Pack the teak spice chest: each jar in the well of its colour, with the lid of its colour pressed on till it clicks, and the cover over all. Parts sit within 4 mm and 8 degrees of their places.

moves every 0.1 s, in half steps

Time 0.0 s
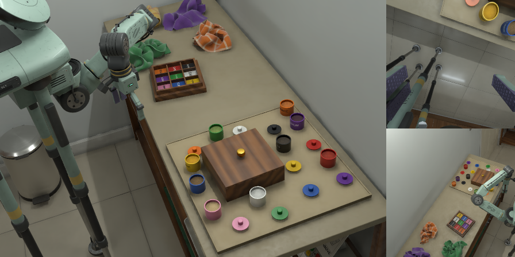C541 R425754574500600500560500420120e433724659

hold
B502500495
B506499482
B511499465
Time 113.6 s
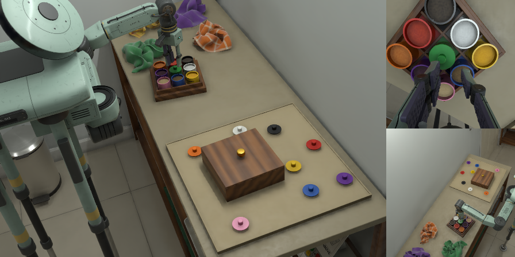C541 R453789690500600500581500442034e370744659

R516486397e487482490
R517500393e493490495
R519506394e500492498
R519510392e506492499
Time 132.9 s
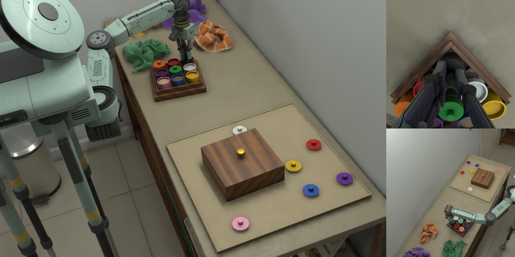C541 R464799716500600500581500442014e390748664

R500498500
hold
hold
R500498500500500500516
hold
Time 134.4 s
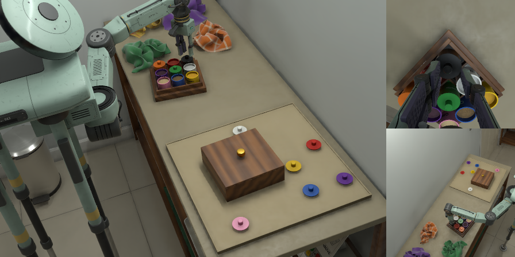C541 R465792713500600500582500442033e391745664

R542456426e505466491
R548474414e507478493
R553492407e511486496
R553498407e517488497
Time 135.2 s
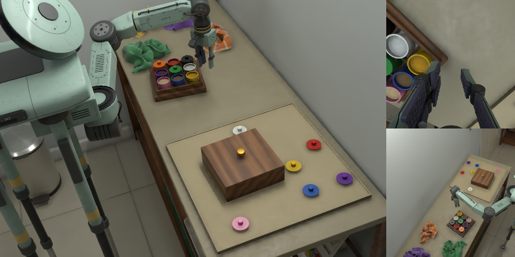C541 R485785677499600501582501442033e398737662

R553500405e543488495
R553502407e546488493
R551502409e550490492
R551500409e554490488
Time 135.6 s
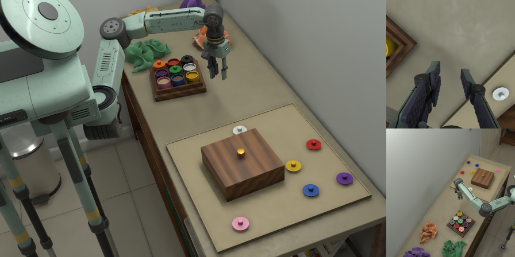C541 R498786654499600501582501442033e409734660

R553500405e561492485
R553500409e564510490
R553500407e570522491
R551502407
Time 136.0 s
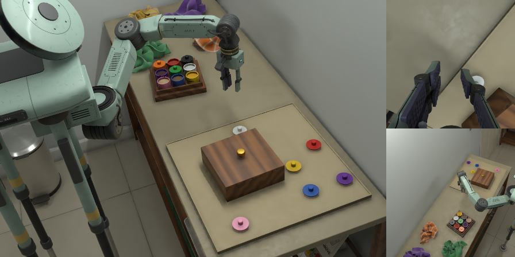C541 R510785633499600500582501442033e424735657

R551500409
R551500409e572494467
R553500405e573492461
R553500407e572494457
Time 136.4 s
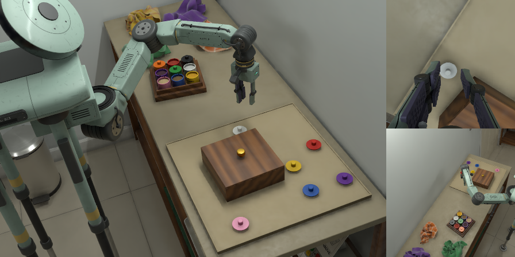C541 R520786615499600500582501442033e440735650

R551500409e568496454
R551500407e569498448
R551502409e569502444
R553506409e566504439
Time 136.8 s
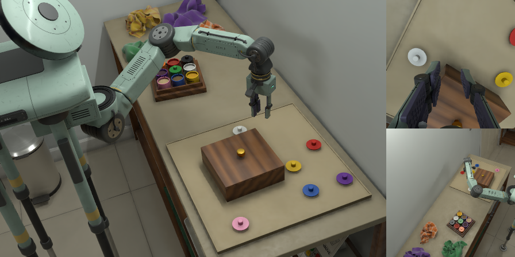C541 R531786595499600500582501442033e456734638

R548512414e562508441
R542520424e551512447
R526526453
R511528483
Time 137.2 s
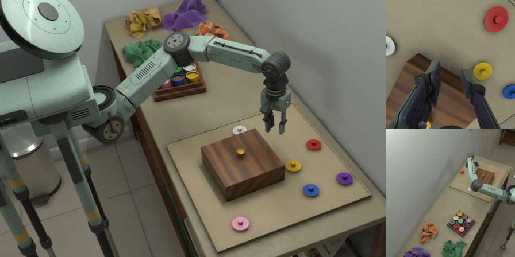C541 R541790577499600500582501442033e467737627

R502516498
hold
hold
hold
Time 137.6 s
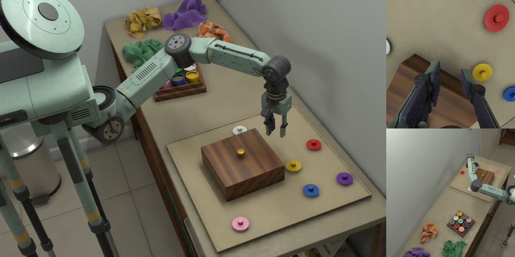C541 R541792577500600500582500442033e467738627

B500498500
B501494500
B501487500
B502480500
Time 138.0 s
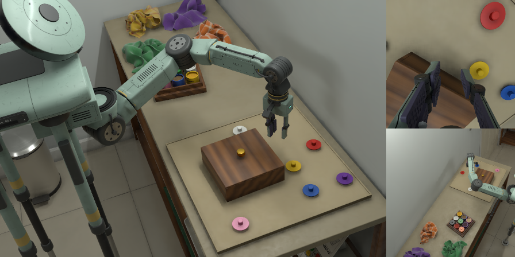C541 R543792573500600500582500442033e468738625

R500502498 B502475500
B503470500
B503466500
B503462500
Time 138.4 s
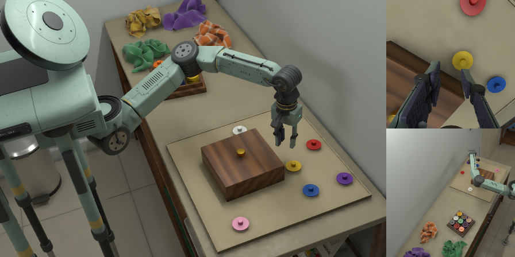C541 R548792560500600500582500442033e473738613

B503461500
B504460500
B504460499
B503461499
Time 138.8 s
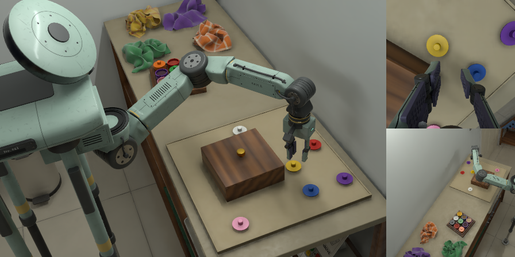C541 R555792546500600500581500442033e480738597

B503463500
B503468500
B503472500
B502477500
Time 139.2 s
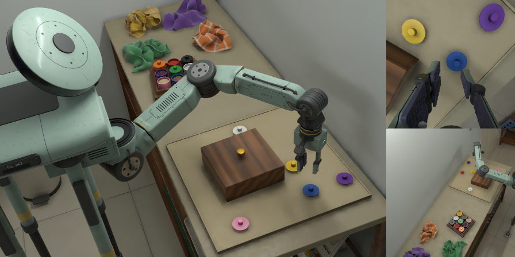C541 R561792531500600500581500442033e486738583

B501483500
B501489500
hold
hold
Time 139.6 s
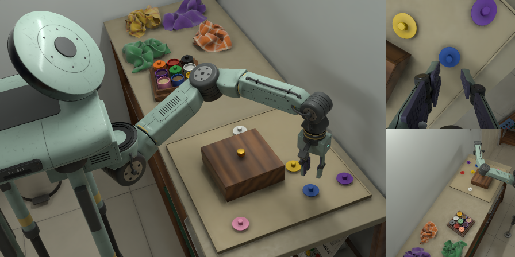C541 R563792528500600500581500442033e488738578

hold
hold
hold
R500514502
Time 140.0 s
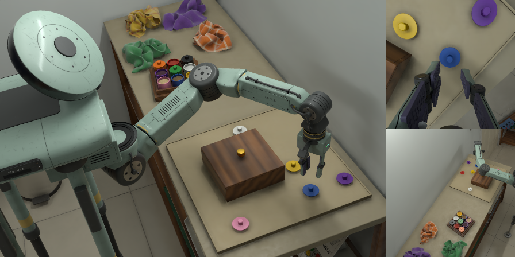C541 R562792528500600500581500442033e488738579

R500532502
R500554502
R499572504
R499566504e503526509
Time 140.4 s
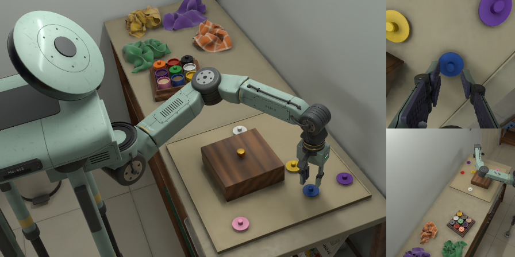C541 R562805528499600500581501442033e489744581

R500550500e501516504
R500532498
R500516500
R500506500
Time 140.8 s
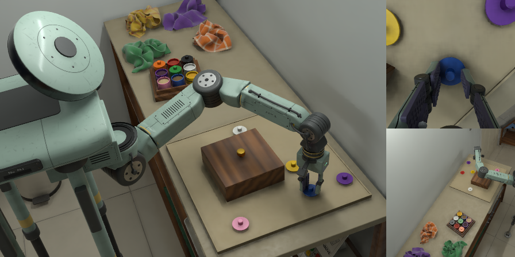C541 R562811528500600500581500442033e490746581

R500502500
hold
hold
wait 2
R500500502
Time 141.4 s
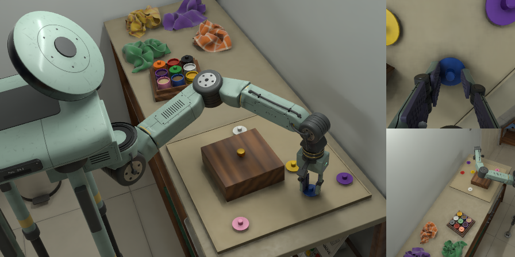C541 R562811528500600500581500442033e489747581

hold
R498500502
hold
hold
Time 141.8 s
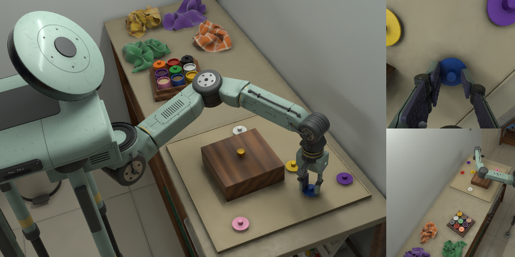C541 R562811529500600500581500442033e489747582

hold
R500500500500500500467
hold
hold
hold
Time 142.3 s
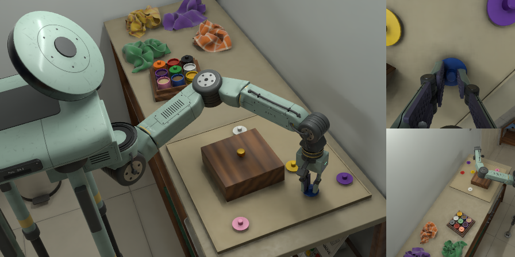C541 R562811529500600500581500442016e489747582

hold
hold
hold
hold
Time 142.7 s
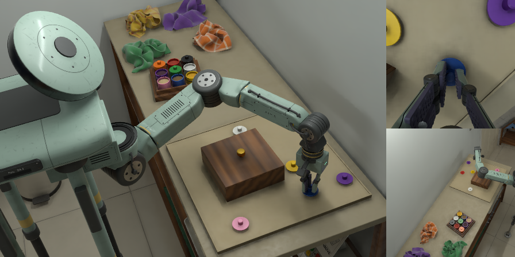C541 R562811529500600500581500442014e489747582

R500490500
R500472500
R497446504
R492420511e488460498
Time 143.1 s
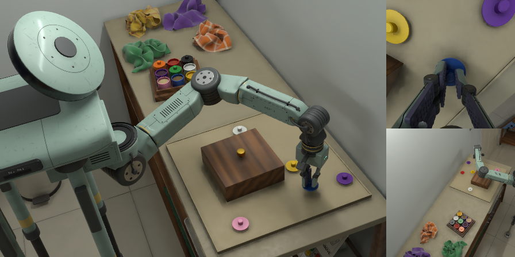C541 R562803529500600500581500442014e488744582

R481416529500498500500e472454514
R461434555e452464537
R448458577500496502500e437478555
R440474586500496502500e428484560
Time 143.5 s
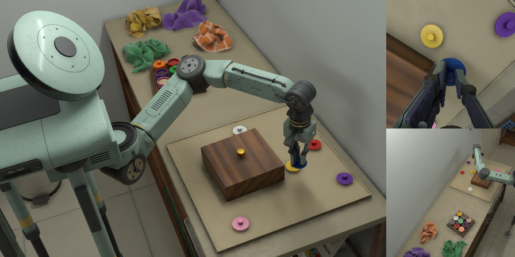C541 R553790542500600500583500444014e478736589

R438486587500496502500e424490559
R435492591500496502500e420494556
R437494589500496502500e419498550
R439496590502494502500e418500544
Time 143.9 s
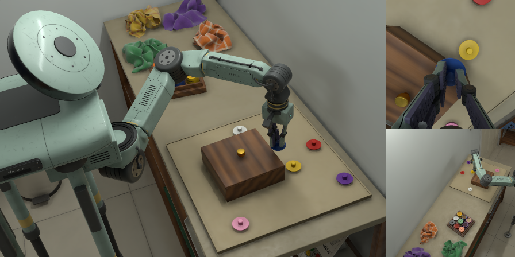C541 R539788562500600500584500446014e461735602

R440496588e419502538
R437496589500496502500e416504535
R438494587500496500500e418504530
R437494589500496500500e417506526
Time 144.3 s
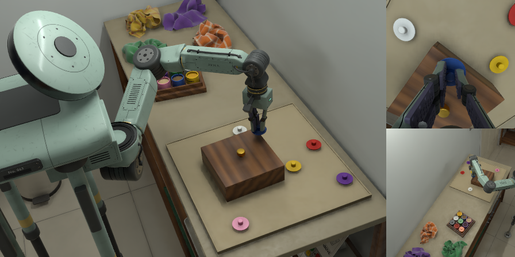C541 R525787582500600500586500449014e442735609

R438496587500496502500e422506518
R440496588500494502500e425508515
R440494588e427508511
R437494589502496500500e430508507
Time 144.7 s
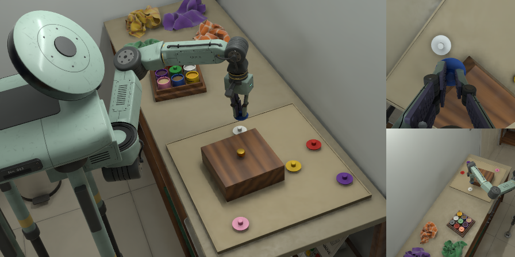C541 R512786601500600499588500452014e425737613

R437494589502494500500e435508504
R437496589e439508501
R440496588500496502500e444506497
R440494588500496502500
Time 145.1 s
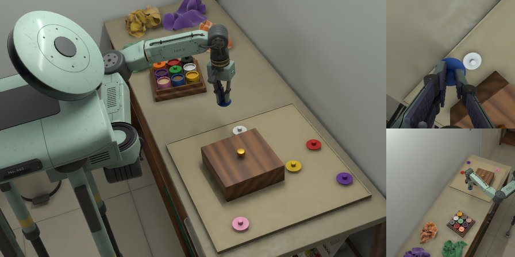C541 R498784621500600499589500455014e411739613

R438494587502496500500
R437496589502494500500e456508495
R437494589e464504494
R440494586502496500500e472504496
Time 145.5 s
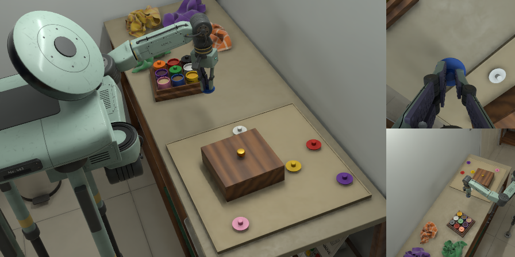C541 R484783640500600499591500458014e401741613

R440496586502496500500e476504496
R437496589500496500500e482504497
R437494589500494500500e490502498
R440494588e496502499
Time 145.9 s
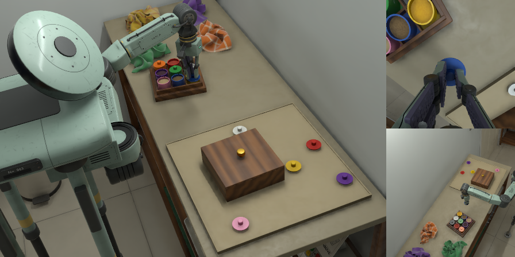C541 R470782660500600499592499461014e397743612

R439496590502496500500e502502500
R439502590502496502500e512506504
R442512584504496503500e513508506
R450528575504496501500e509514505
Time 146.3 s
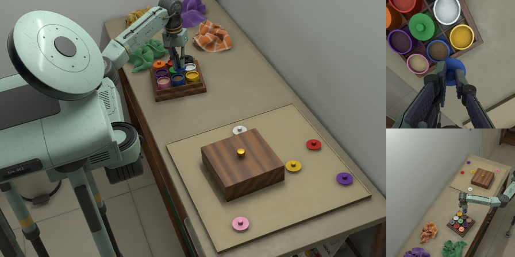C541 R457784678500600499593500464014e399744613

R465538553
R484538526
R497528506
R502512498
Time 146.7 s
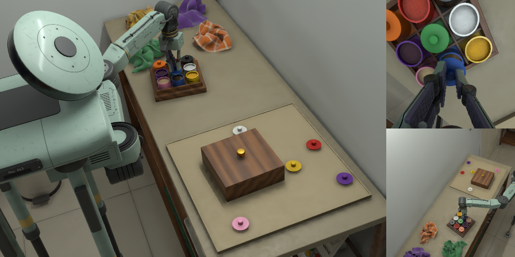C541 R454791683500600500594501465014e399748614

hold
hold
hold
R502514500
R502528500
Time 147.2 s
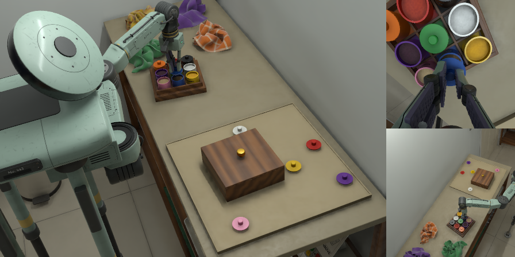C541 R454792683500600500594500465014e399749614

R500532500
R500528500
R500524500
R500520500
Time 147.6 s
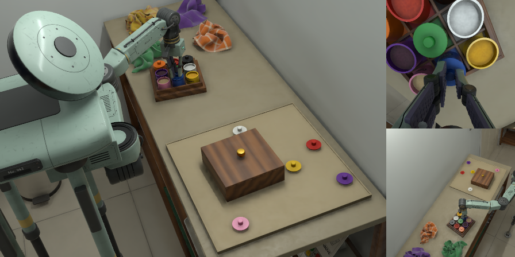C541 R454798684500600500594500465014e398752614

R500520500
R500524500e498506502
R500528500e498506502
hold
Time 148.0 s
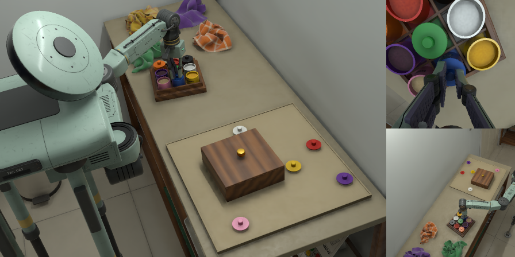C541 R454799684500600501594500465014e398752614

R500514500
R500502500
R500498500
hold
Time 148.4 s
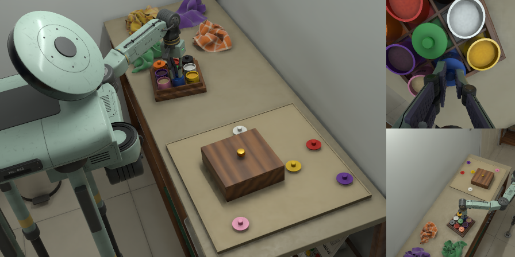C541 R454799684500600501594500465014e398752614

hold
hold
R500498500498498500517
hold
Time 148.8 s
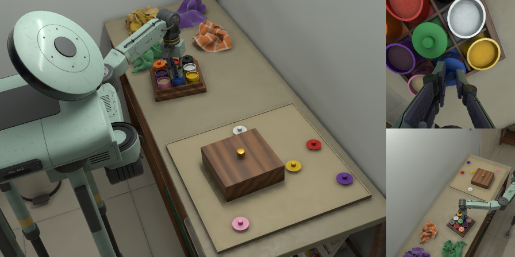C541 R454799684500600500594500465015e398752614

R500500500500500500500
hold
hold
hold
hold
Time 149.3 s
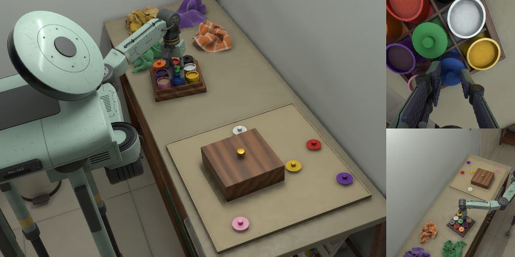C541 R454799684500600500594500465031e398752614

hold
R500482500500500500503
R505462495
R526448474
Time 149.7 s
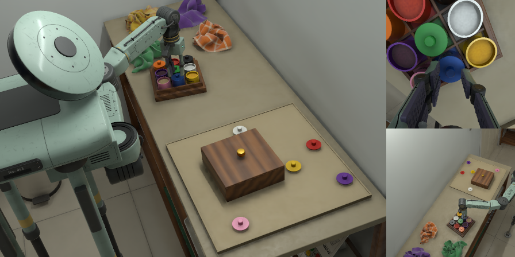C541 R454795683500600500594500465034e399750614

R548446451e505466493
R563462433e505470495
R571480424e505484497
R575496421e512494502
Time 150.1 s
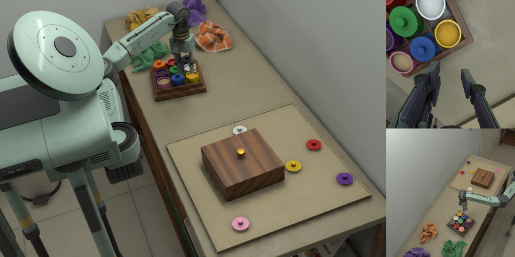C541 R467786670500600500594501465034e400745613

R575502421e516498502
R575506421e520498503
R575506421e526496504
R577506419
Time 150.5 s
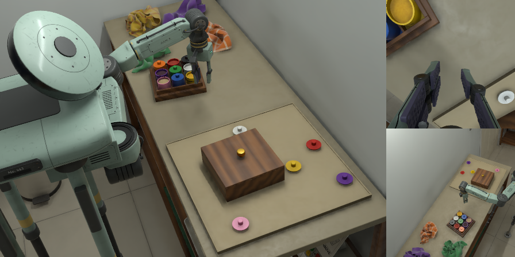C541 R484787652499600501594501465034e404744614

R575506419
R575506421e544496505
R573506422e548494503
R575504421e554496502
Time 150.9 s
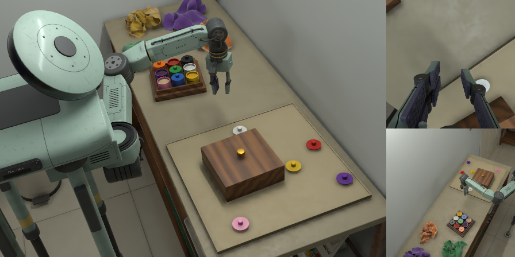C541 R500788634499600500594501465034e414743615

R573504422e557498501
R575506421e563494498
R575506421e568494494
R575506421e572494491
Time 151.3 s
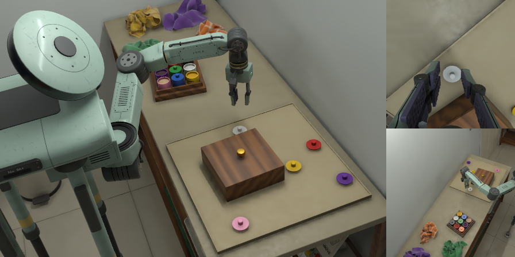C541 R517789617499600500594501465034e428742614

R573506422e571496489
R575504419e575498485
R575504419e580500480
R573506422e579500476
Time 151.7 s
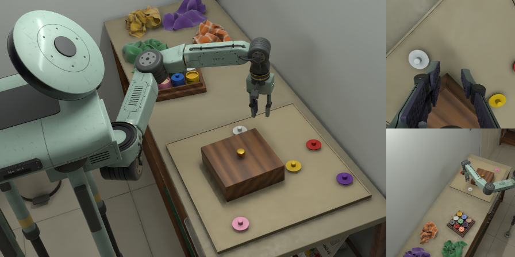C541 R533791600499600500594501465034e445741611

R575506421e580500470
R575504423e578500466
R575504421e581502460
R575506419e580500454
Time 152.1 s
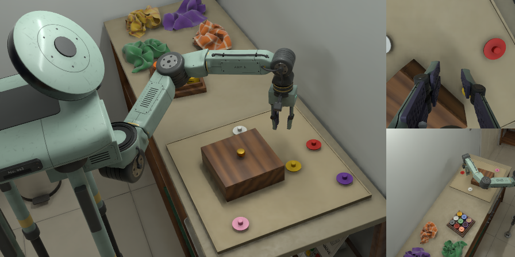C541 R549792582499600500594501465034e463741603

R575506419
R575504423
R575504423
R573506422e574506431
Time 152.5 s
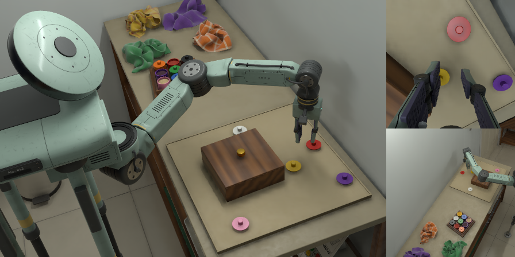C541 R566793565499600500594501465034e481743590

R573508420e571506422
R575508419e572512412
R575514421e567518405
R570524430e559522406
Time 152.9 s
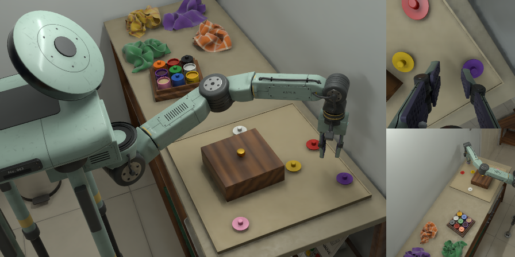C541 R582795547499600499594501465034e497746570

R558536442e548524414
R536540463e526524449
R514534488
R502520502
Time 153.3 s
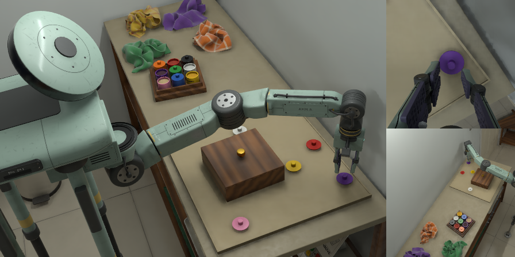C541 R590802538499600500594501465034e503751558

hold
hold
hold
R502510500
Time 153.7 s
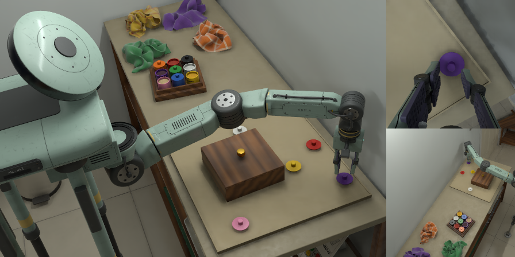C541 R590803538500600500594500465034e503751559

R504522501
R504532501
R502534500
R500526500
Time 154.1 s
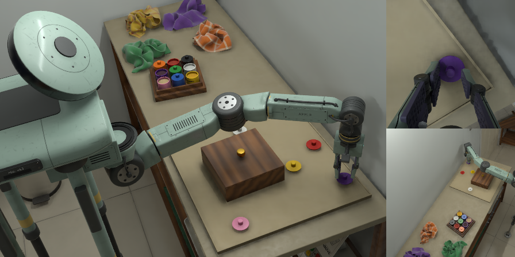C541 R591809538500600500594500465034e503754559

R500514500
R500506500
hold
hold
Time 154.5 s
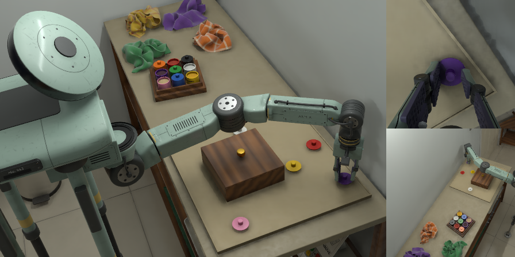C541 R591811538500600500594500465034e503755560

hold
R500500500500500500467
hold
hold
hold
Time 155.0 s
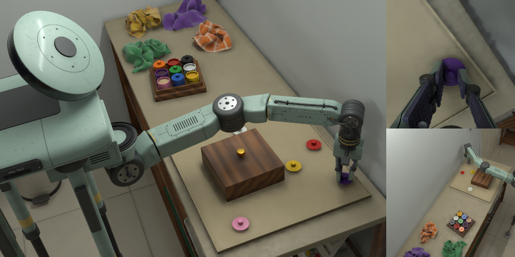C541 R591811538500600500594500465019e503755560

hold
hold
hold
hold
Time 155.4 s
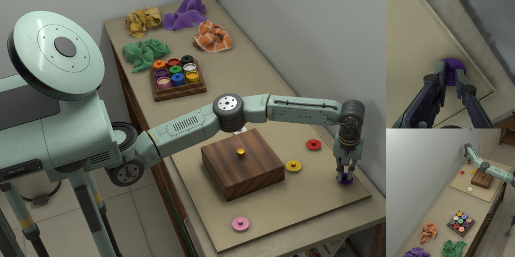C541 R591811538500600500594500465014e503755560

R500490500
R498472500
R486452512
R467436531e473458544
